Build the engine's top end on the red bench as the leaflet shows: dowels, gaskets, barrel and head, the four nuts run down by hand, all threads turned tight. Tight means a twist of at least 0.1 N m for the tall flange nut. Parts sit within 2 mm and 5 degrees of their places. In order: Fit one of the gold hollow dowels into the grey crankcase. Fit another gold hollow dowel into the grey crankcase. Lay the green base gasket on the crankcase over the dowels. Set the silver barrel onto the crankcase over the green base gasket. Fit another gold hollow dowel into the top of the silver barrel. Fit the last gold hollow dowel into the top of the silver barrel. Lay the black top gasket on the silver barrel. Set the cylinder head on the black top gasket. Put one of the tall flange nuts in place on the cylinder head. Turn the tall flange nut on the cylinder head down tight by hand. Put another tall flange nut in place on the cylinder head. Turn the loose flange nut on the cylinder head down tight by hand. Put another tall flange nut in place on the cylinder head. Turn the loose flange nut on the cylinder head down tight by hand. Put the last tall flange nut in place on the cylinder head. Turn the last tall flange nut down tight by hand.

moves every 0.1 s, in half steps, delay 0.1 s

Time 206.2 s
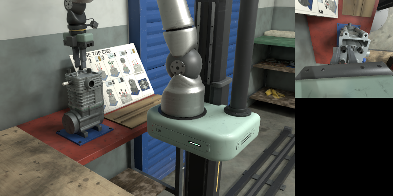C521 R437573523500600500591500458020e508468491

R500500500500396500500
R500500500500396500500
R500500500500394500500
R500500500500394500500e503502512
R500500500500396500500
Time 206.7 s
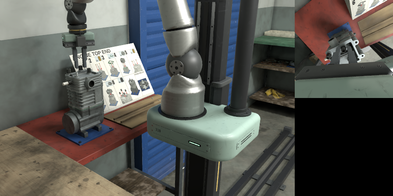C521 R437573523500600500584500554020e508468492

R501500502500396500500
R500500500500394500500
R500500500500394500500
R500500500500394500500
R500500500500396500500
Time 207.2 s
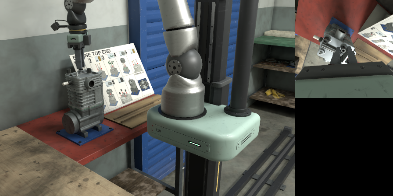C521 R437573524500600500499500600020e509468494

R500500500500396500500
R500500500500396500500e505500511
R499500498500394500500
R500500500500394500500
R500500500500396500500
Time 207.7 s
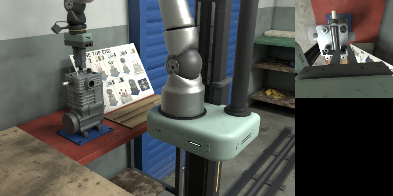C521 R437573524500600500415501552020e510468496

R500500500500396500500
R500500500500394500500
R500500500498402501500
R501500502498440501500
hold
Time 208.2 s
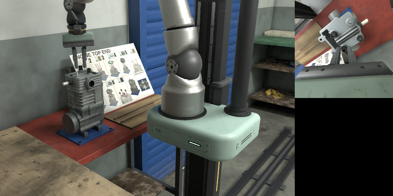C521 R437573523501600500409500458020e510468498

hold
R500500500500500500480
hold
hold
hold
